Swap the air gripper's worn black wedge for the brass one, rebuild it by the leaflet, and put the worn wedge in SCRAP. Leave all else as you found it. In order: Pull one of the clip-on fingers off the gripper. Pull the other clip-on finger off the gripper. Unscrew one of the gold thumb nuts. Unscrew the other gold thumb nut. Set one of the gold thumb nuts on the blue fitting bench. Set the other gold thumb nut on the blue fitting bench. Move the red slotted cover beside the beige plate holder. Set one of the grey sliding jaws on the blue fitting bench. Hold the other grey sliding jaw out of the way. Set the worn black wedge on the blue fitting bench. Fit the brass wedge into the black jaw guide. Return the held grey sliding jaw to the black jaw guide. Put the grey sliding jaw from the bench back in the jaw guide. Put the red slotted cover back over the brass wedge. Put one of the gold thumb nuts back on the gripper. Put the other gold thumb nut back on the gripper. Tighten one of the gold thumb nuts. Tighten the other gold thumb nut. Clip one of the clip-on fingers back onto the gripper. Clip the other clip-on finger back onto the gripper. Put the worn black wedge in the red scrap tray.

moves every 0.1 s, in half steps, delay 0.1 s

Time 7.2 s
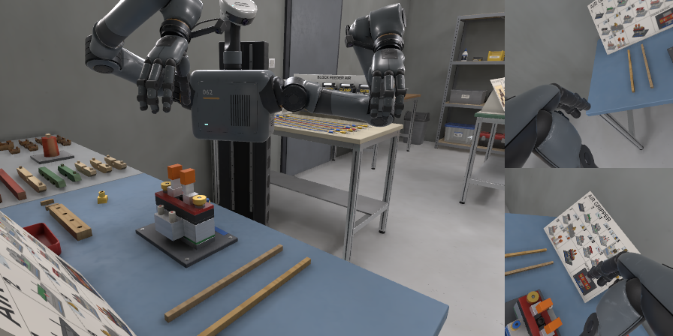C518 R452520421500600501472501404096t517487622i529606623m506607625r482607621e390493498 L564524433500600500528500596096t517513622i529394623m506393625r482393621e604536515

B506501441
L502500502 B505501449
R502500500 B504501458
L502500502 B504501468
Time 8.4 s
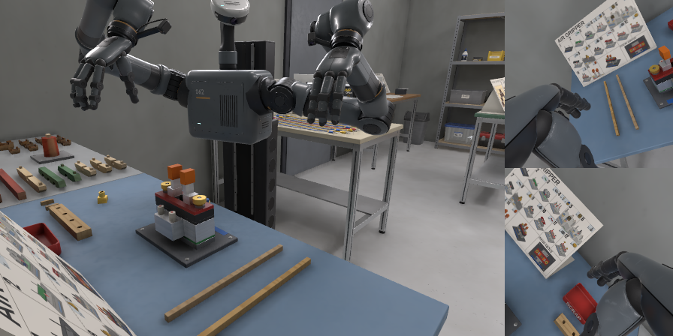C518 R425520427500600501454501411096t517487622i529606623m506607625r482607621e379493515 L537524418500600500546500589096t517513622i529394623m506393625r482393621e591536491

Lm500508500r500502501
Lm500530495r502525501
Li500501500m500553475r505554485
Lm500553454r505560459
Lm500532457r503541447
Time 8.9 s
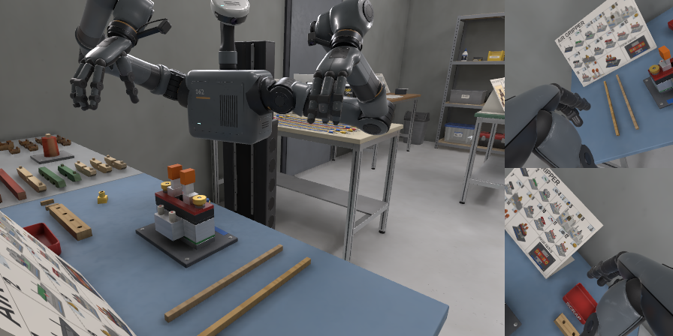C518 R425519427500600501454501411096t517487622i529606623m506607625r482607621e379493515 L537524418500600500546500589081t517513622i529395624m506436611r486433616e591536491

Lm500511474
hold
Lr500500495
Lm500500499r500500498
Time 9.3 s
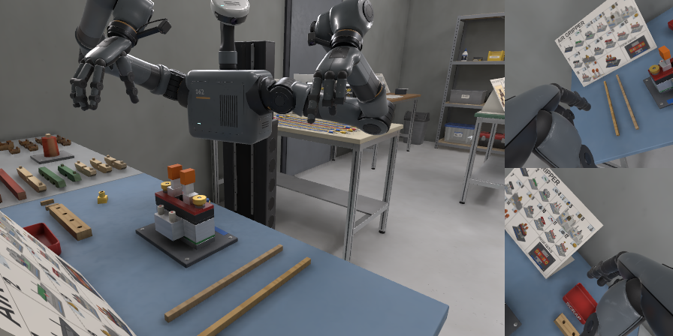C518 R425519427500600501454501411096t517487622i529606623m506607625r482607621e379493515 L537524418500600500546500589071t517513622i529395624m506456576r487460568e591536491

Rm500492500r500498500
Rm500470495r502475501 Lr500500499
Rm500447475r505445485
Ri500499500m500447454r505440460
